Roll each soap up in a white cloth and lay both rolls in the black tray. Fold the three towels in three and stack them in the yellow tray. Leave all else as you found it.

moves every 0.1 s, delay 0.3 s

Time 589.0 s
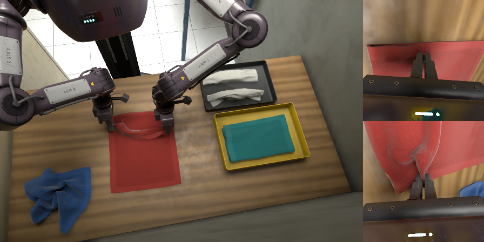C571 R442747327508588453513453413005e407640306 L500748326506593463515462409004e557638367

R500500500506500501500e476499496 L500500500505500500500
R499501500509500502500e471499497 L499500500507500501500
R499502500511500502500e468499498 L499501500509500502500
R499502501512500502500e469501500 L500502500510500502500
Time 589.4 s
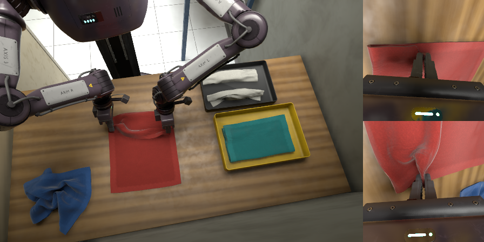C571 R442747327507591458514458411005e402639306 L500748326506594467515466407004e557638366

R500502500512500502500e472503501 L500501501510500502500
R500502500513500502500 L500501501510500501500
R500502501513500502500 L500502500510500501500
R500501500512500502500 L500502500510500502500
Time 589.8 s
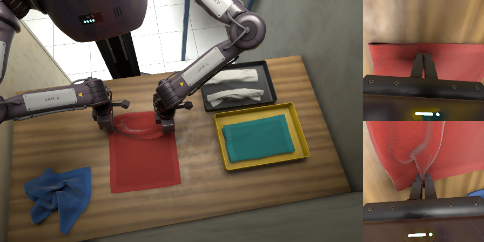C571 R442748326504596472515472405005e392640305 L500749325503598478515478404004e555638364

R500502500511500502500 L500502501509500502500
R500502500510500502500 L500502501507500501500
R500501500507500502500 L500501501505500500500
R499501500504500501500 L500501501503500500500
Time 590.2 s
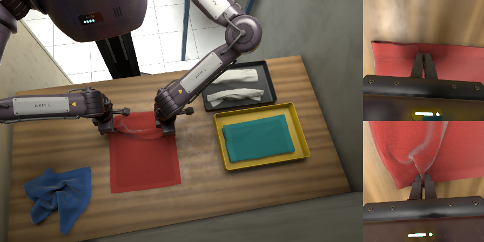C571 R442749326502600491516491402005e385639306 L500749325501600493516493401004e552638362

R499501501502500501500 L500501501502500501500
hold
hold
hold
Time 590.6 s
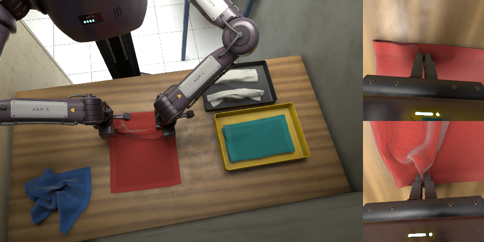C571 R442749326500600501516501401005e383639306 L500750325500600500516500401004e550638360

hold
hold
R500501501
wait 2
R499501500499500500540 L501500500499500499532
R500501496499500500540 L502500497
R501501491500500500540 L503501493500500500500
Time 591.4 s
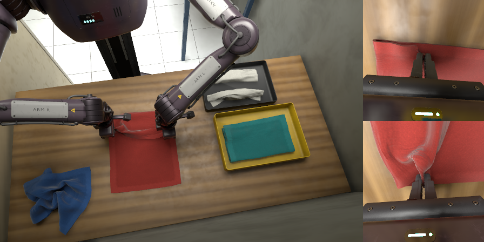C571 R442749326500600501516501401005e384639306 L500750325500600501516501401004e550638360

R502501488500500500540 L504501491
R502500489500500500540 L504500493
R502499489499500500532
R502499490 L501500500
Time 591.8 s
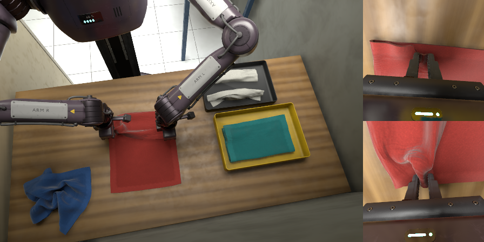C571 R442750324500600501516501401024e383639306 L501750323500600500516500401023e550638359

hold
R500500499
hold
L500501500
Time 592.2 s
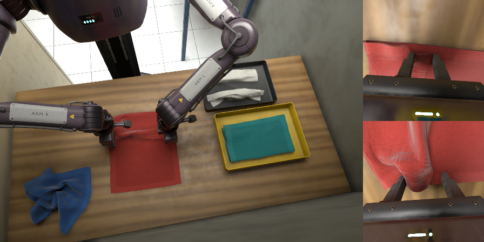C571 R443750319500600500516500401070e383638306 L502750321500600500516500401036e550638359

hold
hold
hold
R500499501499500500500 L500500500498500500524
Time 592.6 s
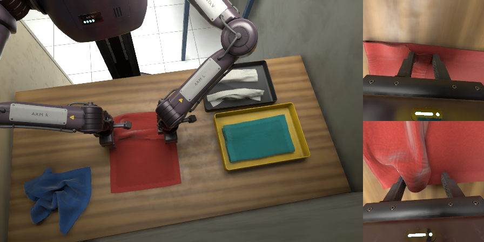C571 R443750318500600500516500401070e383638306 L502750321500600501516501401036e549638359

R501498501497500500500 L500499500496500499500
R501497501494500499500 L500497499494500499500
R501496501492500498500 L499496497491500499500
R501494502490500498500 L498496497489500498500
R502494502489501498500 L498495497489500498500
R502495499491501499500 L499495495490500498500
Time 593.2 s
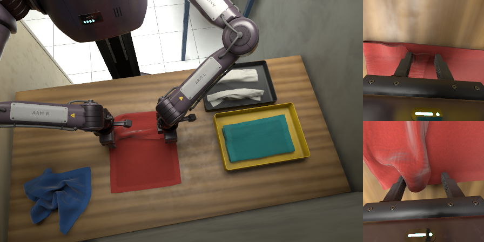C571 R444749318501600494516494401070e384638306 L502749320501600494516494401058e552637361

R502497496493500499500 L499497493492500499500
R503498492495500499500 L499499492
R503499490 L500500492498500499500
R503499488 L500499491
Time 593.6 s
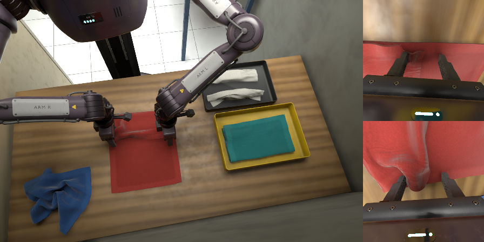C571 R444747318503598481515481403070e385638306 L501747319503598480515480403060e553637362

R503500487 L500499490
R503500488e504496500 L500500490
R504499488 L500500491
R504499488 L500500491
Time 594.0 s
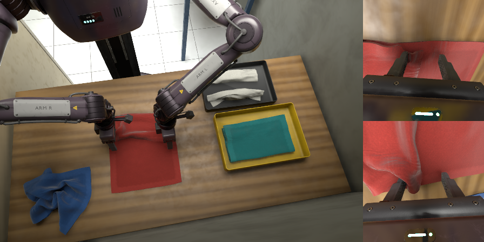C571 R446747313504597477515476404070e385638306 L501747314504597476515475404060e552637361

R503500487 L500500491
R503500488 L500500491
R503499488 L500500491
R504499489 L500500492
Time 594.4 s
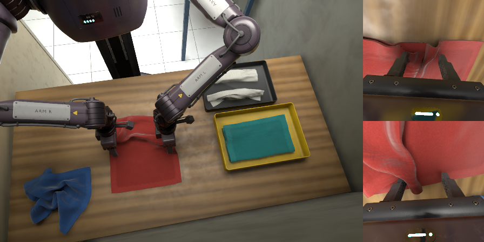C571 R447747308504597477515476404070e386636305 L501747310504597476515476404060e551637360

R503500491 L500500493
R502500494 L500500495
R501499497 L500499497
R500499499
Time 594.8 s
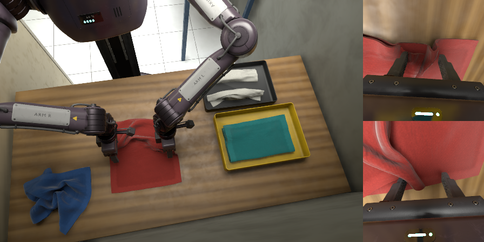C571 R449747301504597477515476404070e387636305 L501747306504597476515476404060e549638358

hold
L500500501
hold
hold
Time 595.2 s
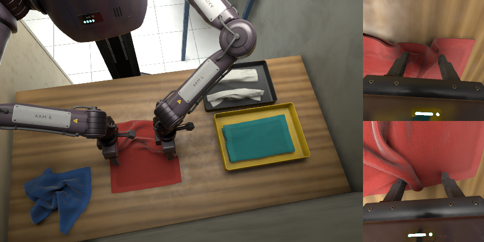C571 R449747300504597477515476404070e387636305 L501747304504597476515475404060e548637358

R500499502 L500500502
R499499503 L500500504
R499499505 L500500507
R498500506 L499500510
R498500507 L499500512
R498499508499499500500 L499500513
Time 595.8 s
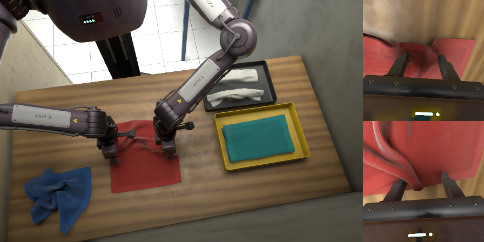C571 R449747300504597477515476404070e387636305 L501747305504597476515475404060e549637358

R497499509 L499500513500500501500
R497500509 L499499514
R498500508 L499499514
R498499508e501498499 L499500513
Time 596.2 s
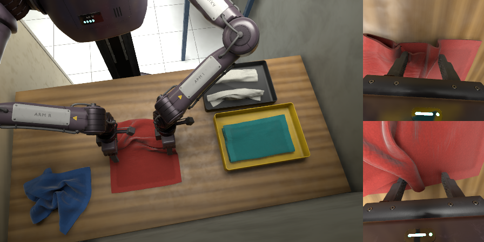C571 R448747303504597476516476404070e386636305 L501747310504597476515475404060e550637360

R498499508 L499500511
R498499507 L499500510
R498500505 L499500508
R499500503 L499500505
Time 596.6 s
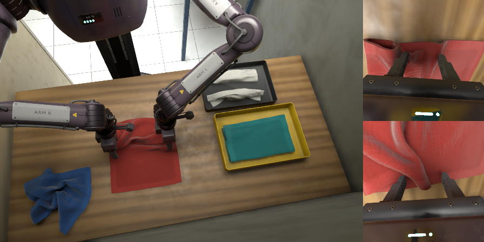C571 R447747307504597476516476404070e386636305 L501747316503597476515475404060e553637362

hold
hold
hold
R500499501501500500474 L500500502501500500482
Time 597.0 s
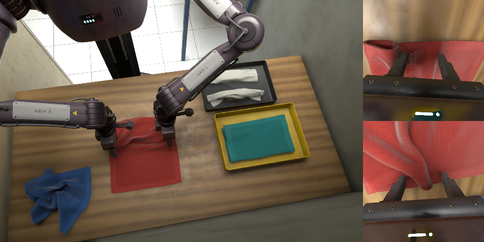C571 R447747308504597476516476404070e386637305 L501747318503597476515475404060e554637363

R500500501503500500500 L500500502503500500500
R501501501505500501500 L500501502505500501500
R501502501507500502500 L500502503507500501500
R502503501509500502500 L500502504509500501500
R502503502510500501500 L500502504510500502500
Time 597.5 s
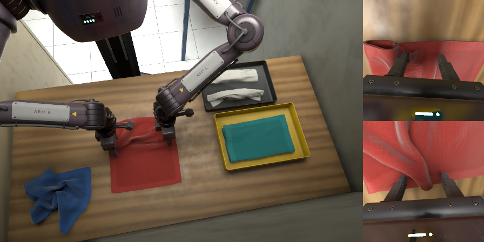C571 R447747308503598480516480403053e386637306 L501748319503598480515480403045e553637362

R502503502509500501500 L499503504509500502500
R501502501507500502500 L499502504507500501500
R501501501505500501500 L500501504505500500500
R501500501503500500500 L500501503504500500500
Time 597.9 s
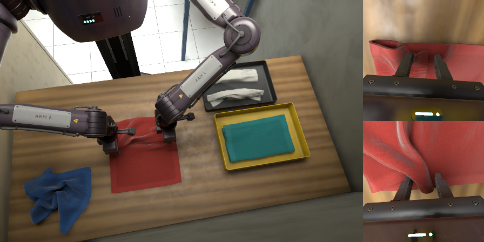C571 R448749308501600493516493402044e386637306 L501749319501600493516493402042e551638360

R500500502502500500500
hold
hold
hold
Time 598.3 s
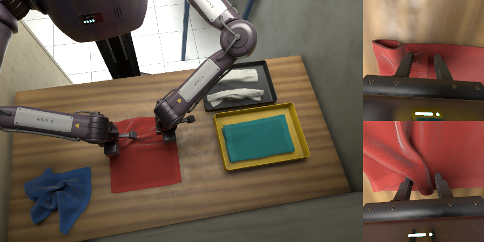C571 R449750309500600500516500401044e387638306 L501750320500600500516500401042e549638358

R500499500500500500460 L500500501500500500460
R500499500500500500460 L500500501500500500460
R500499501500500500460 L500500501500500500460
R499499501500500500460
R499499501499500500490
R500500501499501500493 L500499500499500500490
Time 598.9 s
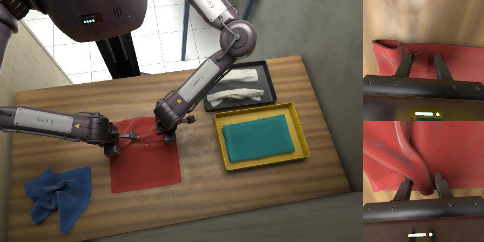C571 R449750308500600500516500401035e387638305 L501750320500600501516500401042e549639358

R500500501 L500499500499500500494
R500500500500500500500 L500500501500500500492
R500499501500499500491 L500500501500500500492
R499499501500500500491 L499500501500500500492
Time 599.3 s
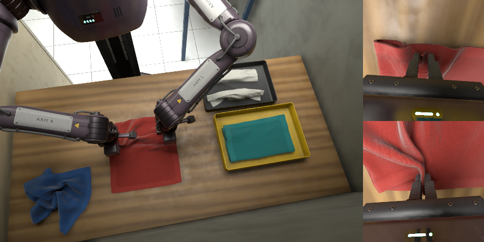C571 R449750309500600500515500401011e387638306 L501750321500600500516500401017e549638358

R499499501500500500495 L499500501500500500494
hold
hold
L500499501
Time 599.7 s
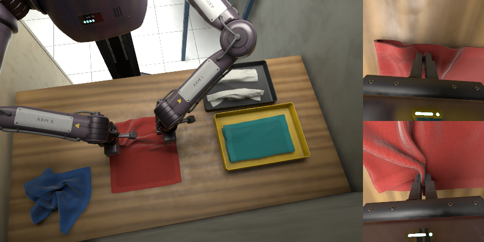C571 R449749309500600500516500401008e387638306 L501750321500600501516500401006e549639358

hold
hold
hold
hold
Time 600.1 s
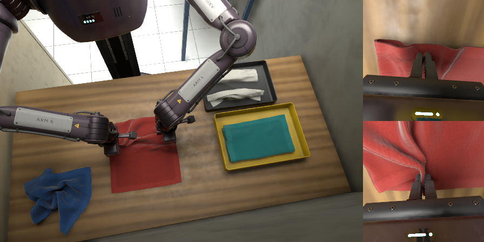C571 R449749309500600500516500401005e387638306 L501749321500600501516501401005e549638358

L500500501499500500490
hold
hold
hold
hold
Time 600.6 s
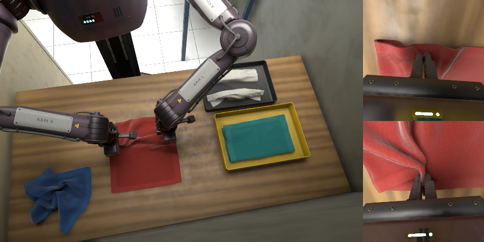C571 R449749309500600500516500401005e387638306 L501750321500600500516500401004e549638359

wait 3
R500497502 L500497502
R499493504 L499493503
R499486506e500492499 L499486505
R498481509e499489499 L499481508
R498477512e496488499 L499477510
R498474514 L498474512
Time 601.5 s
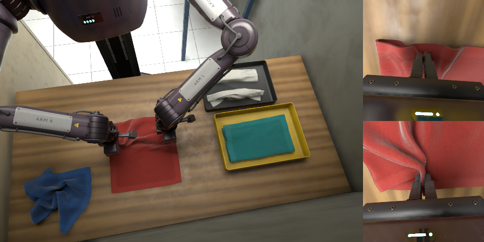C571 R448747309500600500516500401005e387636305 L501748321500600500516500401004e550637359

R497474516 L498474514
R496476518 L498476515
R496478520 L497478517
R496479521 L498479518
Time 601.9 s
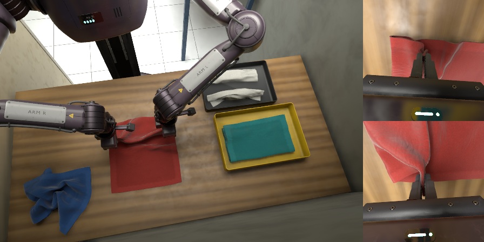C571 R448738314500600500516500401005e384632305 L500739325500600500516500401004e553633361

R496481522 L498480519
R496483524 L497483520
R496488525e505494499 L497487521e504492505
R496493525 L496491523
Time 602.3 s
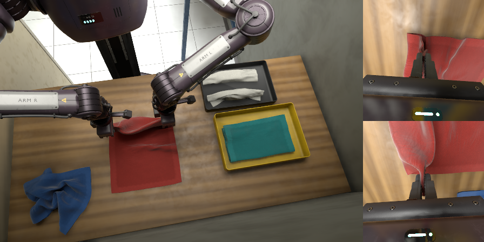C571 R446727323500600500516500401005e382627305 L499727333500600500516499401004e558627366

R495499527 L496497525
R495505528 L496501526
R495508528 L496504526
R494510527 L496507526
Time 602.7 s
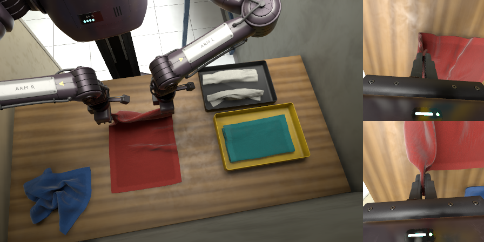C571 R445723332500600500516500401005e383625305 L498722341500600500516500401004e560624368

R495513526 L496511525
R496516524e515513500 L496514524
R496518522 L496517522
R496519520 L496519520
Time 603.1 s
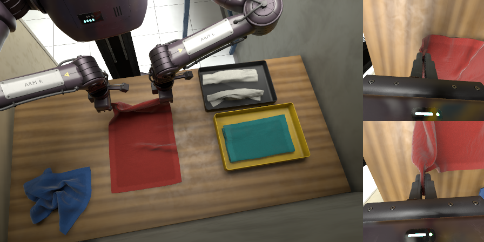C571 R443727346500600500516500401005e390632305 L497725354500600500516500401004e562628371

R496518517 L497519518e498510499
R496516515 L497516516e499509500
R498512511 L497511511
R499507507 L498507507
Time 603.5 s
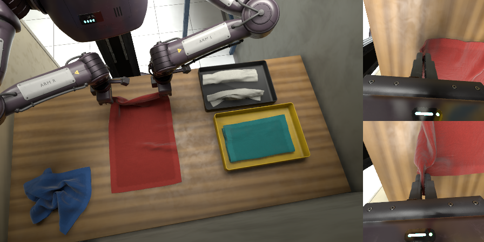C571 R441735355500600500516500401005e396639305 L496733363500600500516500401004e562634371

L499503504
R499500501
hold
hold
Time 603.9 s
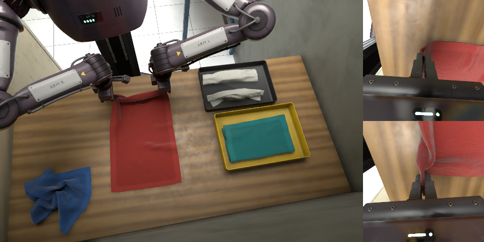C571 R441740359500600500516500401005e397643306 L495738367500600500516500401004e561636371

hold
R499501502501500500500 L499500502501500500500
R499502503 L499502504502500500500
R499504504503500501500 L498506507503500501500
R499505505504500501500 L498508509504500501500
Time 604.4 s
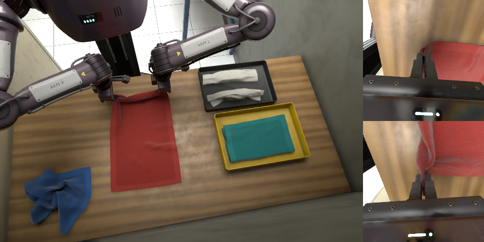C571 R441740359500600501516501401005e397643306 L495738367500600500516500401004e561636371

R498507507505500501500 L498510511505500501500
R497508508506500502500 L497511513505500502500
R498507507505500502500 L497510513505500502500
R498506506505500501500 L498509511505500501500
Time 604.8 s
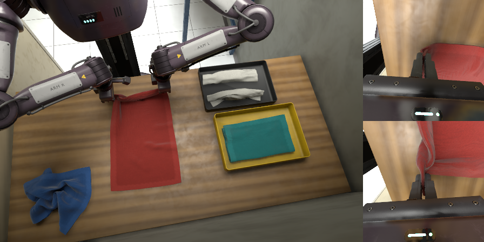C571 R440742361499600505516505401005e396644306 L495741370499600505516505401004e561638371

R498505504 L498506508503500501500
R498503503502500500500 L498503505502500501500
hold
hold
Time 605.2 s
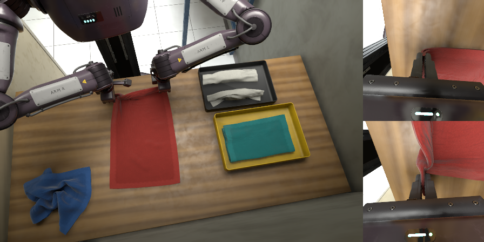C571 R440746363497599513515513402005e394647307 L494746375497599513515513402004e561642372

L500500501
hold
R500499501500500500537 L499500501500500500538
hold
hold
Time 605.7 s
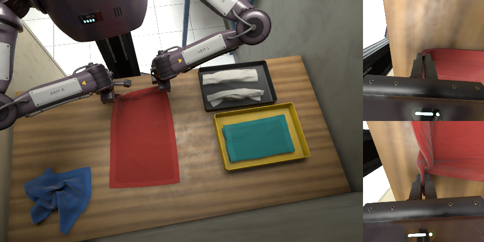C571 R439746363497599513515514402005e394647307 L494746376496599514515514402004e561642373

R499500501
L500499500
hold
hold
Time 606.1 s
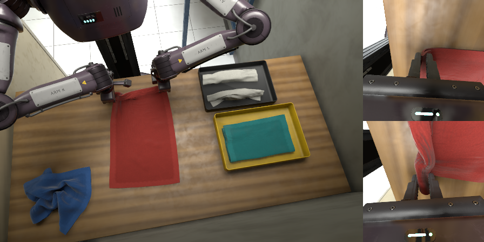C571 R440746364497599513515514402033e394647307 L494746376496599514515514402024e561642373

hold
hold
hold
R499496500499500500500 L499496501499499499500
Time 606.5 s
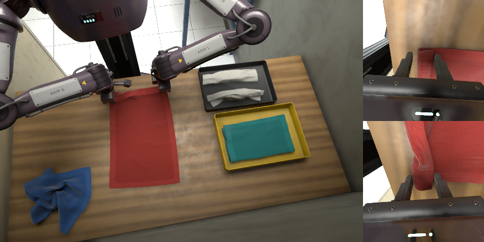C571 R440746364497599513515514402042e394647307 L494746376496599514515514402042e561642373

R499491500498500500500 L500491500497497499500
R500484500496500499500 L501485499495495498500
R500479499494500498500 L502479500494494497500
R500477497493500498500 L502477498494491497500
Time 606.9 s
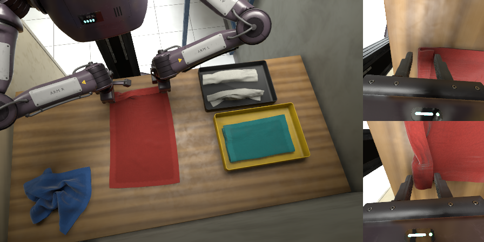C571 R439744363497599512515512402042e394646307 L494744376497599512517512402042e562641373

R499478495493500499500e511485497 L503478495494489498500
R500483492495500499500e505485497 L504483492496486498500
R500490490e496487498 L505489489498484499500
R500494488499500500500e491491498 L504494487499483499500
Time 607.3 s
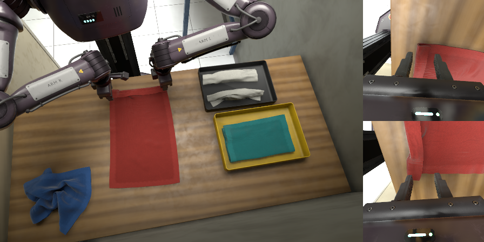C571 R439736362499600504516504401042e396643306 L495736375499600503528503404042e563638374

R500496487e489493499 L505496486499482499500
R500498488 L505496486500482500500
R501498488 L505497486500482500500
R501497487 L506497487500482500500
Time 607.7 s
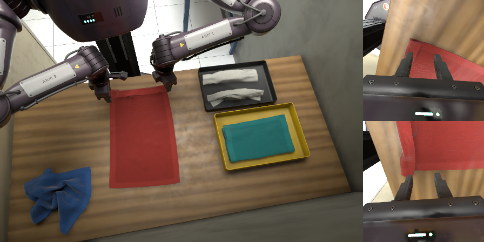C571 R440732357500600500516500401042e396637305 L497732369500600500551500414042e564635375

R500497488 L505496486500482500500
R500497488 L505497486500482500500
R500497487 L505497486500482500500e500495500
R500498487 L506497487500482500500
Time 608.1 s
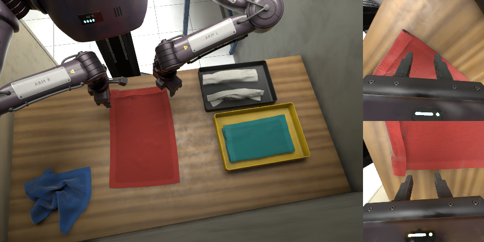C571 R440730350500600500516500401042e390634305 L500730362500600500576500435042e566633377

R501498488 L505496486499482500500
R501497488 L505496486500482499500
R501497488 L505496486500482499500
R500497487 L505497486500482500500
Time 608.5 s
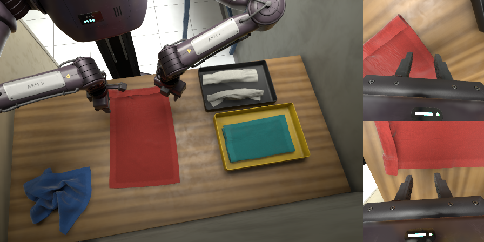C571 R440730344500600500516500401042e386632305 L503729355500600500591500459042e566632378

R500497488 L505497486500482500500
R501497488 L505497487500482500500
R501498488500501500500 L505497487499482500500
R501499488 L504498488500482500500
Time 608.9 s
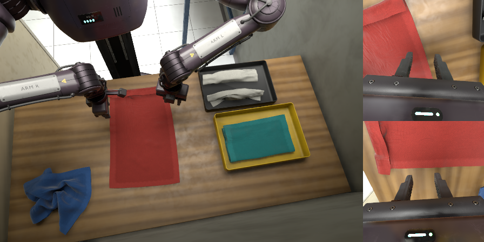C571 R441728339500600500516500401042e383630305 L505727348500600501599500486042e566631377

R501499489 L502499488500482500500
R501500489e498496500 L500500488500482500500
R501501490e499497500 L498501489500482499500
R502501491e500499500 L497502489500482499500
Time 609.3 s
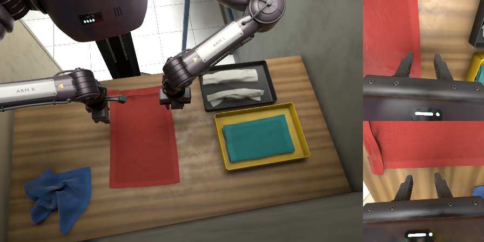C571 R441728333500600500515500401042e381629306 L507727342500600501599500514042e566632377

R502501491e500499500 L497502489499482500500
R502501490 L498502490499482500500
R502502490 L498502490500482500500e495500492
R502501491 L498501490500482500500e494498491
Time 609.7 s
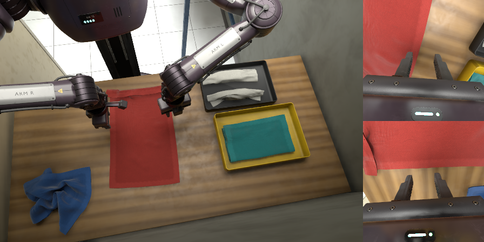C571 R442729328500600500515500401042e380628306 L506728337500600500591500541042e564633374

R502501491 L498501489500482500500e492495489
R502501490 L498502489500482500500e493496490
R502502490 L497502489500482500500e494501492
R502501491 L498502490499482500500e494503493
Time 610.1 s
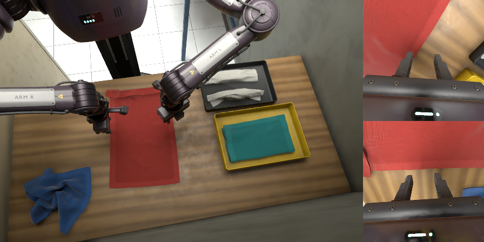C571 R443729323500600500515500401042e380628306 L505729332500600501576499565042e561633370

R502501491 L498502490499482500500
R502501490 L498501490500482500500
R502501490 L498501489500482500500
R502502491 L497502489500482500500
